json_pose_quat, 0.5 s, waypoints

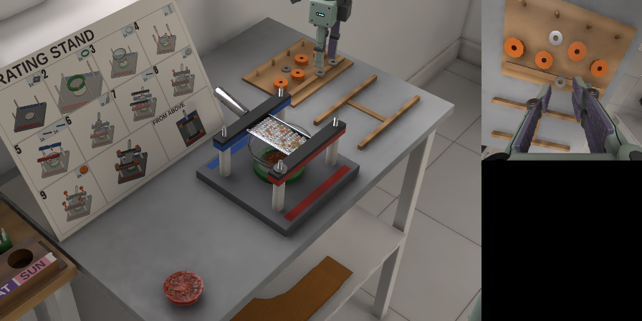R 741 -4 66, -1 0 -100, 55 -84 0, 34. Base. Camera -204 772 882, 63 -38 -68, -51 -86 0
{"arm": {"position": [0.741, -0.004, 0.066], "rotation": [0.000, -0.958, -0.286, 0.005], "gripper": 0.034}, "base": [0.000, 0.000, 0.000]}

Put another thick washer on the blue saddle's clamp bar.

{"arm": {"position": [0.741, 0.000, 0.034], "rotation": [-0.002, -0.958, -0.286, 0.002]}}
